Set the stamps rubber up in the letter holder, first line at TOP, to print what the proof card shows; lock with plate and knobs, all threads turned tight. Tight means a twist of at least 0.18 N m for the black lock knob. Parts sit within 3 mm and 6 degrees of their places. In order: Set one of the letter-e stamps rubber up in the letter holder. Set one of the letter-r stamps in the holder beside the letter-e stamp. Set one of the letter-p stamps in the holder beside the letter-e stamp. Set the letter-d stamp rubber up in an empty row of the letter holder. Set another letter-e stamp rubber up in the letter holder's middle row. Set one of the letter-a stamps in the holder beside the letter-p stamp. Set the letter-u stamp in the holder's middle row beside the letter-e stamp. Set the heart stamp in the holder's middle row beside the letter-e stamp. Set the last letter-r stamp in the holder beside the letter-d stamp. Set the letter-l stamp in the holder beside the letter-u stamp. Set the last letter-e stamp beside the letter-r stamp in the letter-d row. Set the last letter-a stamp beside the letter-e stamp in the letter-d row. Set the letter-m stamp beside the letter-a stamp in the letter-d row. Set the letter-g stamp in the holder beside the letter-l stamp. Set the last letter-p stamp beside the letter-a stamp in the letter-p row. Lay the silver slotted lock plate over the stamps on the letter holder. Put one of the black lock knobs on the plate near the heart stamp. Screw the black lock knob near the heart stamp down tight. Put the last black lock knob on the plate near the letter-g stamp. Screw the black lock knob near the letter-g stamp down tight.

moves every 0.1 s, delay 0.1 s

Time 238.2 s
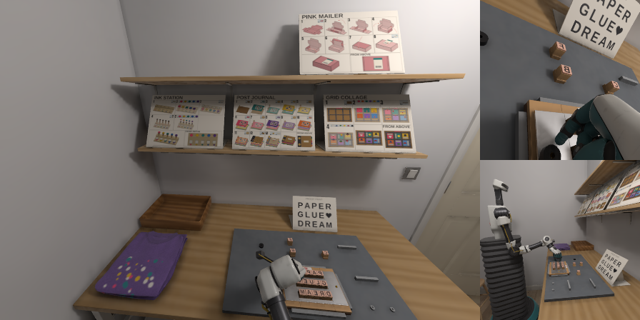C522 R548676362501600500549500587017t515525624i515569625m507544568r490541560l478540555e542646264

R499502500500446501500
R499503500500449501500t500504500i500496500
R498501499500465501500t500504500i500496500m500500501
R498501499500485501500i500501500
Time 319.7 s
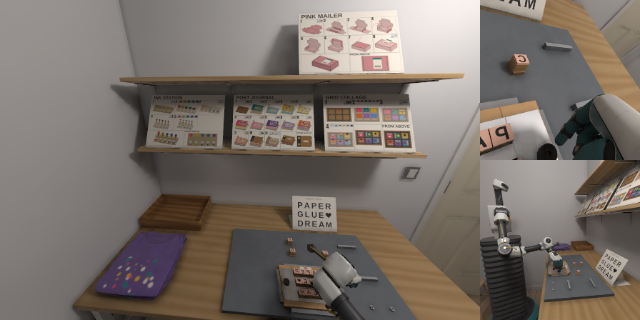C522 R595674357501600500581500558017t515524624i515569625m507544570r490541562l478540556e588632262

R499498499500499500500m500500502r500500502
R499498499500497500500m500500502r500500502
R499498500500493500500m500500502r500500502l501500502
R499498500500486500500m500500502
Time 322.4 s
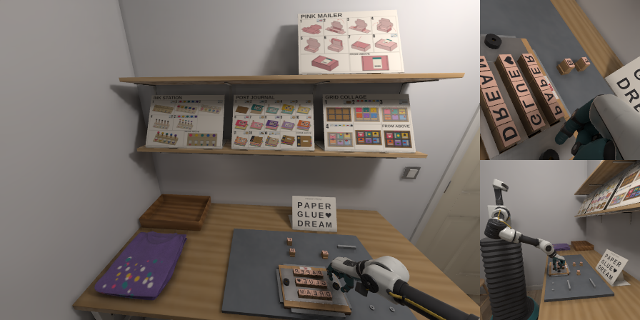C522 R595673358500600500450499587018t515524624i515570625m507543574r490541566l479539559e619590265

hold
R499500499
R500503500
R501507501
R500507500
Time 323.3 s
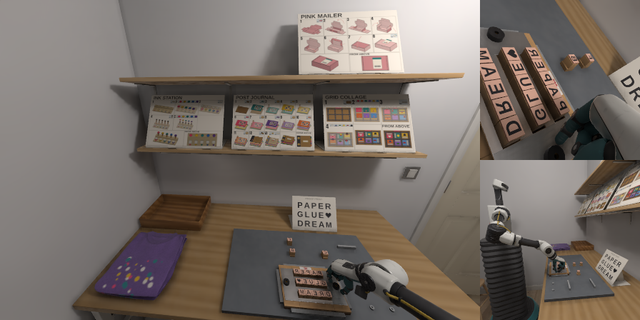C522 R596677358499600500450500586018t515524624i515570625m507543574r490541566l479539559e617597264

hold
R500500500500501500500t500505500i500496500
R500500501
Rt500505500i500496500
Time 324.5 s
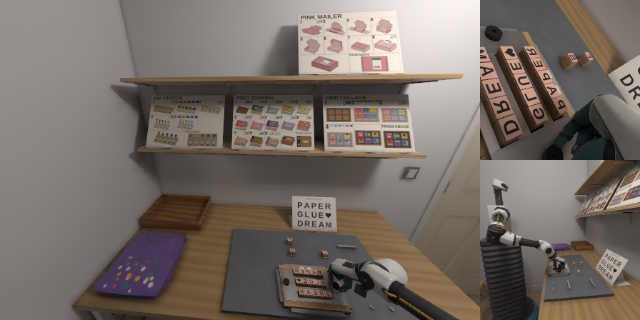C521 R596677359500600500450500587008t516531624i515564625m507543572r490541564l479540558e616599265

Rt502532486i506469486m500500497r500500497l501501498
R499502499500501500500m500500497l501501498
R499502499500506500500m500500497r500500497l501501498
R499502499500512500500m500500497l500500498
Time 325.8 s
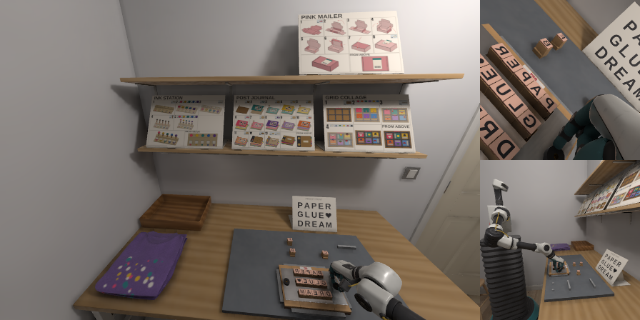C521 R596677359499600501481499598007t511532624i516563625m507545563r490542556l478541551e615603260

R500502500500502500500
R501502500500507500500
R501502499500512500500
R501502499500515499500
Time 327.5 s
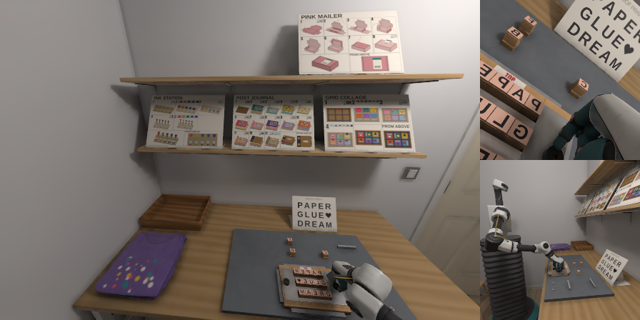C521 R596677359500600501511499599007t510532624i516562625m507545563r490543556l478541551e611611257

R500502498500500500500t506509498i501492498
R500500497500498500500t500499500i500501500
R500499498499497500500t500497500i501503500
R500498499t500495500i500504500
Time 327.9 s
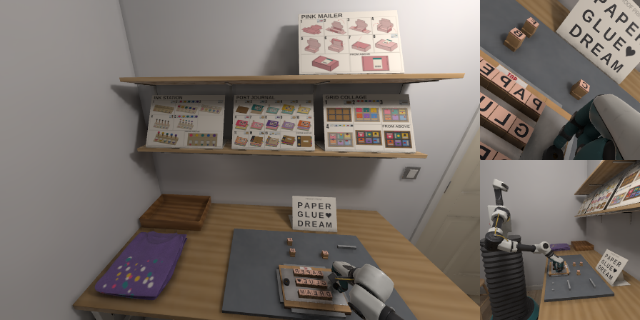C522 R596677358500600500507500600010t509530624i516565625m507545563r490543556l478541551e612609257

R500496499500499500500t503491500i500506500m500499505r500498504l500499502
R499494499t504494500i499507500m500498507r500499503l501498505
R499488499t504497500i499503500m499498507r500498507l500499504
R497482500t503500501i500499501m499500506r500500504
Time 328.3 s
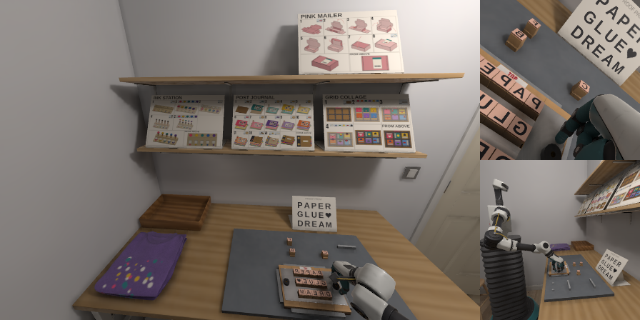C522 R596675358500600500506500600019t513523624i515572625m507543569r490541560l478540555e614604257

R490484501500498500500m499501505r500500504l500500502
R480489502500495500500i500498500m500501503r500500502
R463494503500492500500r500500502
R447497504500489500500r500500502l500500502
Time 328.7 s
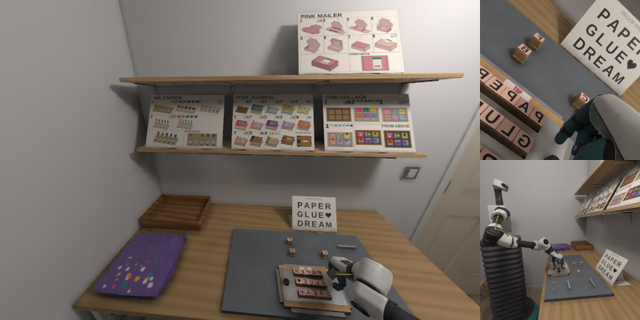C522 R588670358500600500500500600018t514523625i515570625m506543573r490541564l478540557e613606258

R437498505500487500500m500500501
R434498506500486499500r500499501
R436499506500486500500r500499501l501500501
R441499506500487500500
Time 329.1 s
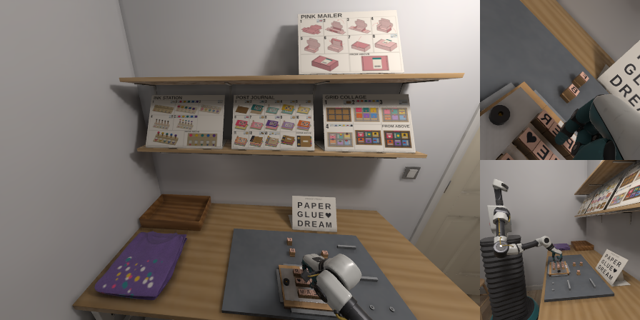C522 R561670360500600500480499598018t514523625i515570625m506543574r490540566l478540559e588633260

R456502504500490500500l501499501
R471505502500493500500
R487507500
R496508500
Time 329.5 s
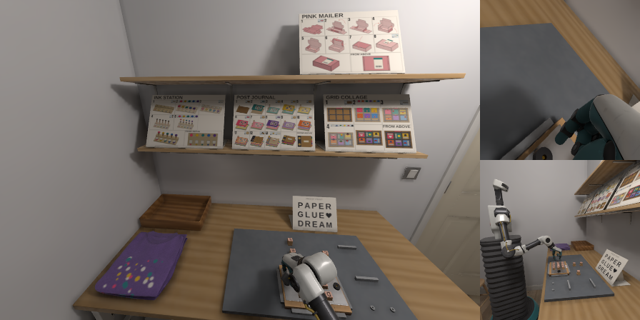C522 R548672361500600500469500595018t514523625i515570625m506543574r490540566l479539560e573641262

R500505499
R500501499
hold
hold
R498503500
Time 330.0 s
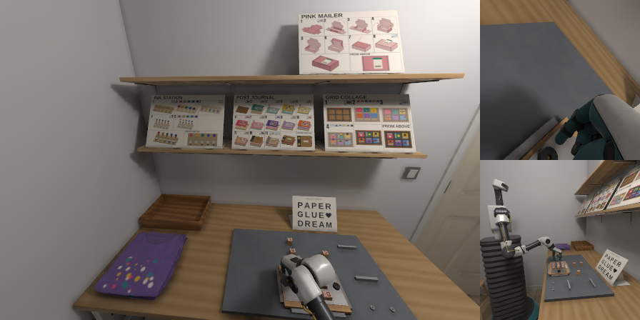C522 R548674361500600501469499595018t514523625i515570625m506543574r490540566l479539560e572641262

R498507500
R498507500
R499505500
R499502500
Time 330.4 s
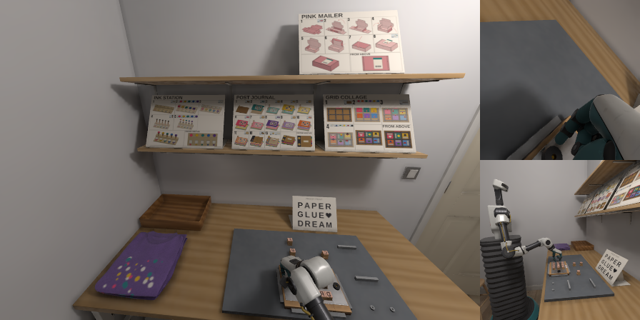C522 R547677362500600500469499595018t514523625i515570625m506543574r490540566l479539560e570641261

hold
hold
R500501500t501506500i500495500
hold
R500501500t500506500i500495500
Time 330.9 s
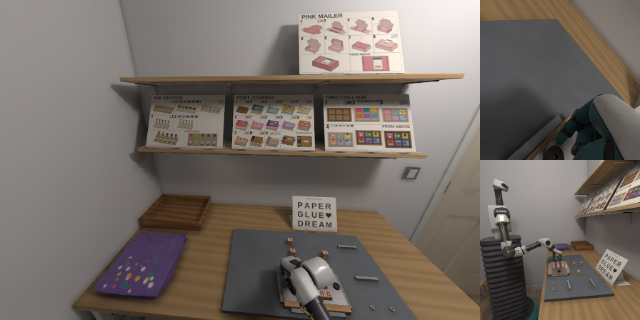C522 R548677362500600501469499595017t515524625i515568625m506543574r490540566l479539560e570641262

Rt500507500i500495500
Ri499500500
Rt500507499
R499503500t500508498i501492498
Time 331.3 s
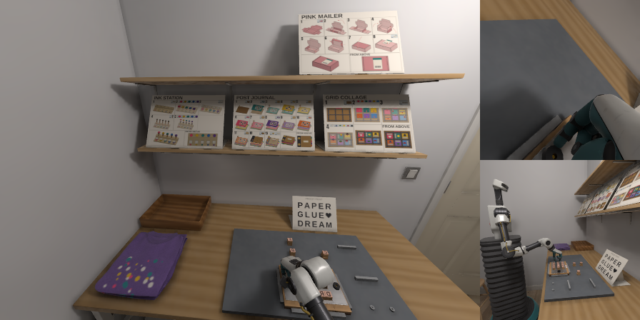C522 R548677362500600500469499595012t515528625i515566626m506543574r490540566l479539560e571641262

R499504500t502520493i504479493m500500497r500500497l500500498
Rt503531487i506468487l501500497
Rt504535485i506466485m500500497r500500497
Rt504534485m500500497r500500497l501501497
Ri506468485m500500497r500500497
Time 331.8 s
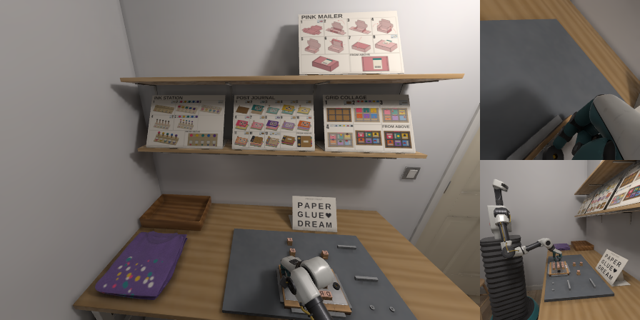C521 R548677362500600501469499595008t514530624i516563625m506543571r490540563l479539557e570641262

R500504500500501500500t505534485m500500497l500500498
R500503500500508500500m500500497r500500497l500500498
R500503500500515500500
R500503500500518499500t507534485m500500497r500501497l500501498
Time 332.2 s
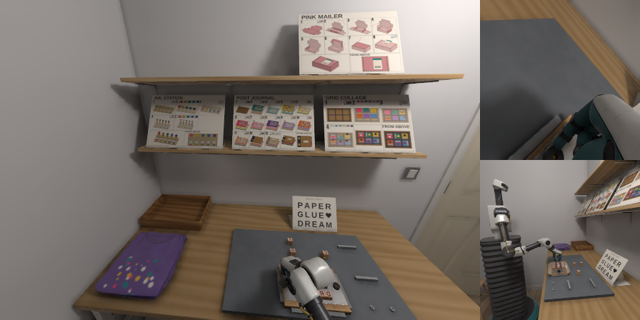C521 R547677362499600501476499597008t513530624i516563625m506543567r490540560l479540554e567643261

R501503500499519499500
R501503500499519499500t510534485m500500497r500501498l500501498
R502503499500518499500
R503503499500516499500
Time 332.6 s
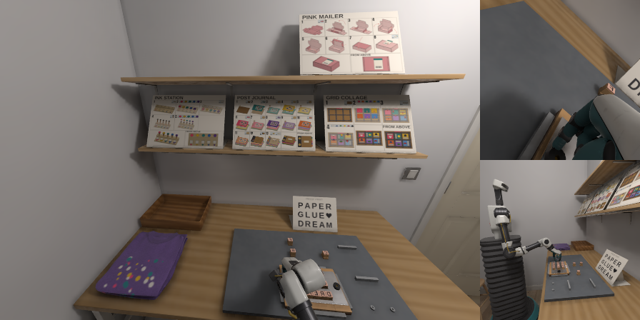C522 R547677362499600501503499600007t512531624i516562625m506543564r490541557l478541552e559645260

R503503499500515499500m500501499r500501499l500501499
R503503499499511499500
R501503499499507499500
R500503499500505499500t509534485m500501500r499502499
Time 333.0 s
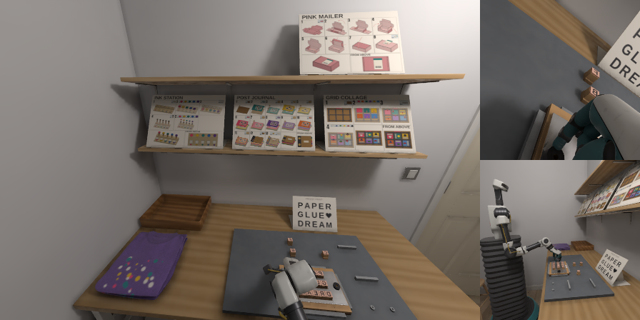C521 R548677362500600501520500598008t513531624i516562625m507544563r490542556l478542551e554646261

R500503498500504500500
R501503498500505500500
R501503499499505499500
R500503499499508499500t511534485i505470486
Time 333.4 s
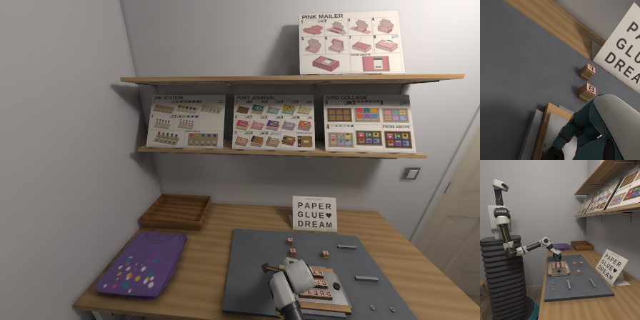C522 R548677362500600501526499597008t512531624i516562625m507545563r490543556l478542551e552646261

R501503498500511500500
R501503498500512500500
R500503499499512499500
R500503499499513499500t514534485
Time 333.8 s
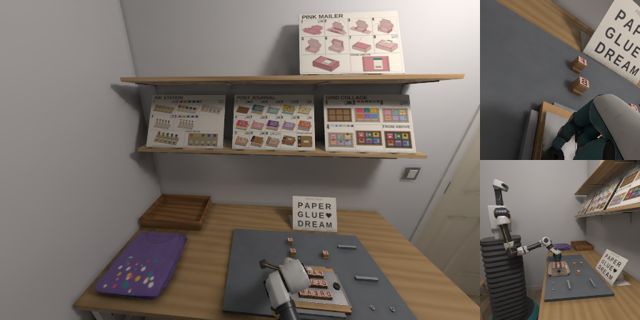C522 R548677362500600501539499592007t510531624i517562625m507545563r489543556l478542551e547646262

R501503498499513500500
R501503498499510500500
R501503498499506499500t517534485
R500503498499505499500
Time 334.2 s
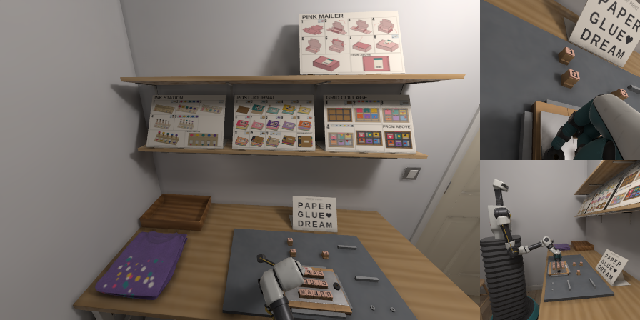C522 R548677362500600501552499585007t509531624i518561625m507545563r489543556l478542551e544646263

R501503498499505500500t519534484
R501503498499505500500
R501503498499505499500
R500503498499506499500t521535484
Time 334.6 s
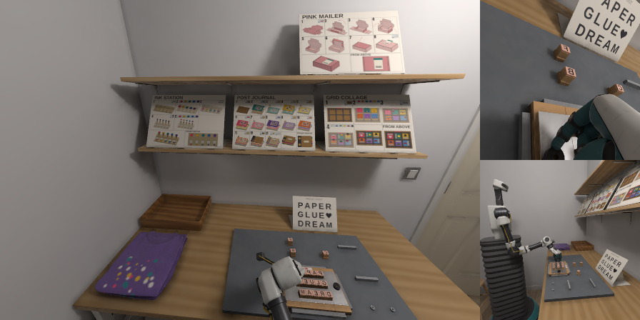C522 R548677362500600501557499582007t509531624i518561625m507545563r489543556l478542551e543646264

R500503498499506500500
R500503498500505500500
R499499500500499500500
hold
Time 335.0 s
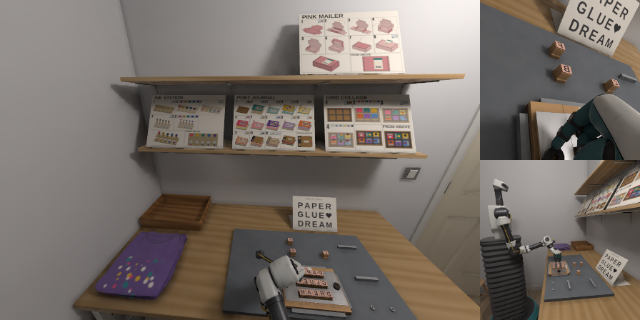C522 R548677362500600501561499580007t509531624i518562625m507545563r489543556l478542551e542646264

hold
hold
hold
R499499499500499499500t513522492i501481492
R500498498500497499500t503504499i500497499
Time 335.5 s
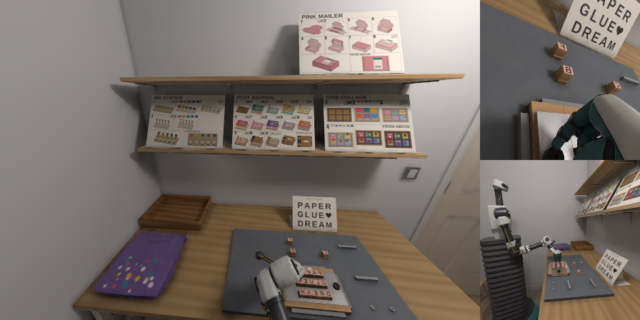C522 R548677362500600501558499581007t510531624i518562625m507545563r489543556l478542551e542646264

R500497498500497500500t500498500i500502500
R500496499t500496500i501503500
R500495499500499500500t501491500i500507500m500499502r500499501l500499501
R499494499t503487500i499512500m500499505r500499502
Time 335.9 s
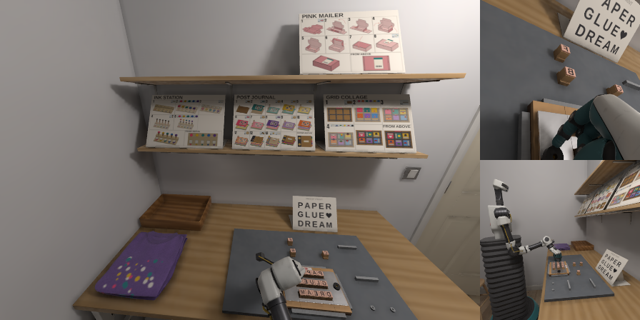C522 R548676362501600500555499584012t510528624i518565625m507545563r489543556l478542551e543646263

R499490499t504491500i498509500m500498507r500498506l501498505
R499484499t503496501i498504500m500499507r500499504l501499504
R498474493m500500506r500498507l501499506
R497466486t501501500i499499500r500499505
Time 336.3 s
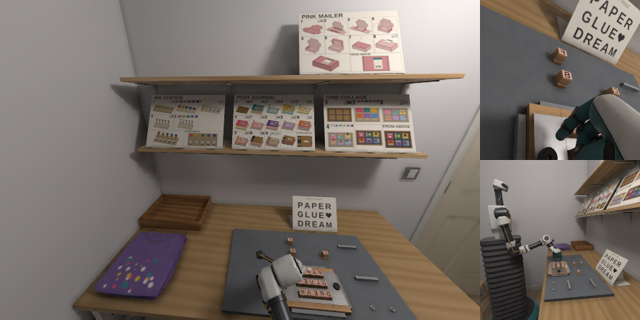C522 R548671361501600501554499584026t514518624i516575625m507543571r490541561l478540555e543646264

R497463477t501501500l501499504
R497464471m500500501r500500502
R497472476
R498481486
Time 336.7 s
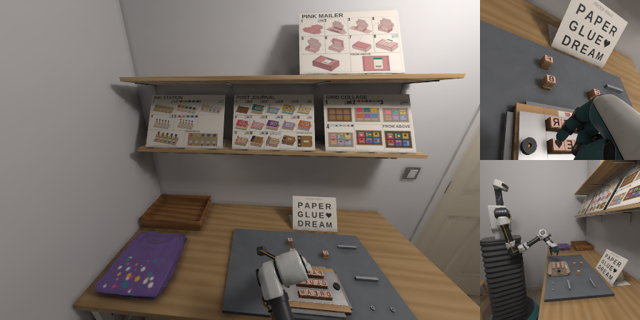C522 R547656351500600501554499584025t514519625i515574625m507544574r490540566l479539560e539646260

R499490495
hold
R499499500
hold
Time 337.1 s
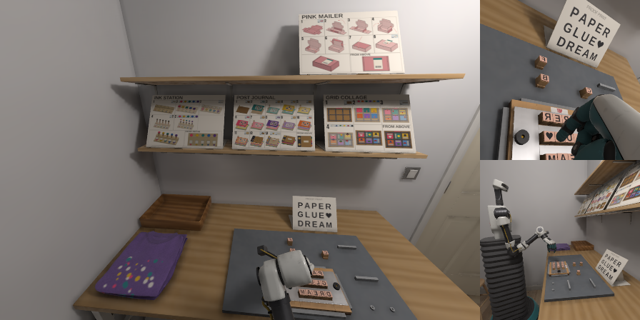C522 R547653349501600501554499584025t515519625i515574625m507543574r490540566l479539560e539646260

hold
hold
hold
hold
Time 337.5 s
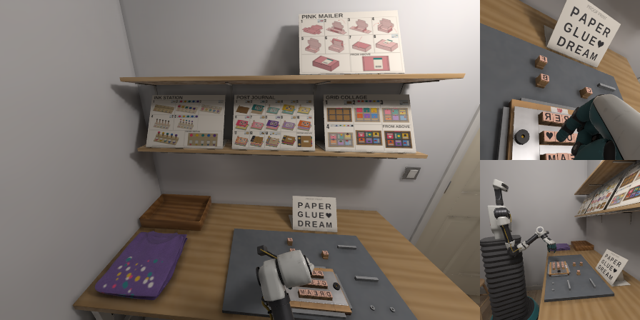C522 R547653349501600500554499584025t515519625i515574625m507543574r490540566l479539560e539646261

hold
hold
hold
hold
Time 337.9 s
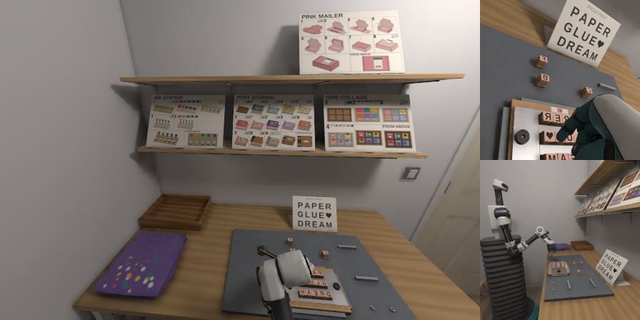C522 R547653349501600500554499584025t515519625i515574625m507543574r490540566l479539560e539646260

done
